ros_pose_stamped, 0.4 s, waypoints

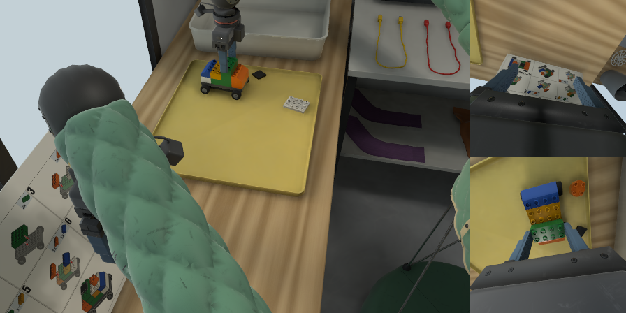R 775 -362 101, 0 0 -100, -12 -99 0, 62. L 774 322 287, 0 0 -100, 0 100 0, 110. Camera 539 631 780, 15 -67 -73, -98 -20 -3
right_pose: {position: {x: 0.7752, y: -0.3616, z: 0.1012}, orientation: {x: 0.998, y: -0.062, z: 0.002, w: 0.002}}
right_gripper: {position: 0.0623}
left_pose: {position: {x: 0.7739, y: 0.3223, z: 0.2874}, orientation: {x: 0.000, y: -1.000, z: -0.001, w: 0.001}}
left_gripper: {position: 0.1100}

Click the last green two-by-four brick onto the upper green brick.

right_pose: {position: {x: 0.7753, y: -0.3619, z: 0.0999}, orientation: {x: 0.998, y: -0.062, z: -0.002, w: -0.001}}
right_gripper: {position: 0.0753}
left_pose: {position: {x: 0.7753, y: 0.3221, z: 0.2869}, orientation: {x: 0.000, y: -1.000, z: 0.000, w: 0.001}}
